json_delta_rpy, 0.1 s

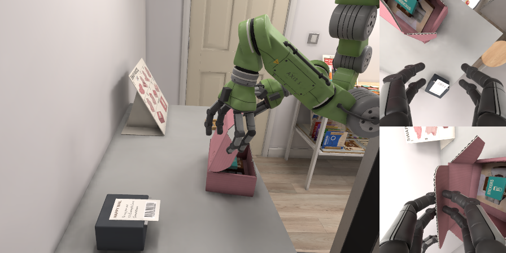R 452 -68 245, 88 -7 -48, -48 4 -88, 0, tips 18 -8 147, 18 6 146, -18 5 146, -18 -8 146. L 515 169 240, 16 -2 -99, -52 85 -11, 71, tips 19 44 147, 18 -43 146, -18 -43 147, -18 43 147. Base. Camera 615 801 543, -1 -92 -40, -100 -1 6

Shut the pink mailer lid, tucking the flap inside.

{"right": {"position": {"x": -3.9, "y": 0.3, "z": -4.3}, "rotation": {"roll": -0.3, "pitch": -4.9, "yaw": -0.1}, "thumb": {"thumb_x": 0.0, "thumb_y": -6.5, "thumb_z": 4.5}, "index": {"index_x": 0.0, "index_y": 7.7, "index_z": 6.8}, "middle": {"middle_x": 0.0, "middle_y": 7.6, "middle_z": 7.8}, "ring": {"ring_x": 0.0, "ring_y": -7.9, "ring_z": 7.2}}}
